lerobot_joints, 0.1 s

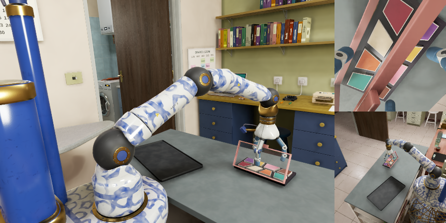R joints 11 57 -16 57 15 67 -22, 643 -192 65, 1 1 -100, 100 -6 1, 113, tips 0 -65 147, 56 32 147, -56 32 147. Torso joints 477. Base. Camera -246 -517 506, 69 68 -25, 69 -72 -6
{"j1.pos": 10.9, "j2.pos": 57.5, "j3.pos": -16.2, "j4.pos": 56.8, "j5.pos": 15.2, "j6.pos": 67.3, "j7.pos": -22.2, "grip.pos": 79, "thumb_x.pos": 0.0, "thumb_y.pos": -64.9, "thumb_z.pos": 147.1, "index_x.pos": 55.8, "index_y.pos": 31.9, "index_z.pos": 146.9, "middle_x.pos": -55.6, "middle_y.pos": 31.9, "middle_z.pos": 146.9, "t1.pos": 476.7, "forward.pos": 0.0, "left.pos": 0.0, "turn_left.pos": 0.0}

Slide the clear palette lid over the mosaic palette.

{"j1.pos": 11.2, "j2.pos": 61.5, "j3.pos": -15.9, "j4.pos": 51.4, "j5.pos": 15.3, "j6.pos": 68.1, "j7.pos": -21.3, "grip.pos": 80, "thumb_x.pos": 0.0, "thumb_y.pos": -64.2, "thumb_z.pos": 146.4, "index_x.pos": 55.6, "index_y.pos": 32.0, "index_z.pos": 146.8, "middle_x.pos": -55.9, "middle_y.pos": 32.0, "middle_z.pos": 146.9, "t1.pos": 476.8, "forward.pos": 0.0, "left.pos": -0.1, "turn_left.pos": 0.0}
